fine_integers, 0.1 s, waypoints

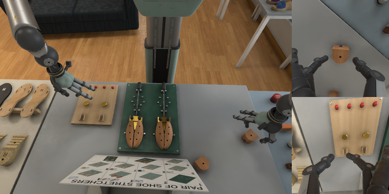R 372 -432 136, 0 0 -100, -1 100 0, 30, tips 0 -25 145, 23 103 129, 0 23 147, -23 98 133. L 495 413 54, 0 0 -100, 84 54 0, 64, tips 0 42 145, 23 -103 129, 0 -40 146, -23 -101 131. Base. Camera 814 -42 775, -57 -5 -82, -5 100 -2
37215,-43209,13631,-94,31399,0,2984,0,-2480,14487,2303,10271,12898,0,2273,14658,-2303,9830,13294,49452,41326,5427,-15057,-27542,-28,6393,0,4195,14509,2303,-10257,12872,0,-3968,14645,-2303,-10087,13079,0,0,0

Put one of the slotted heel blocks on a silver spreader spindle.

37207,-43292,13617,-54,31457,81,2976,0,-2412,14472,2303,10279,12890,0,2285,14653,-2303,10155,12967,49405,41367,2816,-15200,-27489,-22,6392,0,4149,14507,2303,-10229,12908,0,-4044,14646,-2303,-10275,12901,7,-4,-1
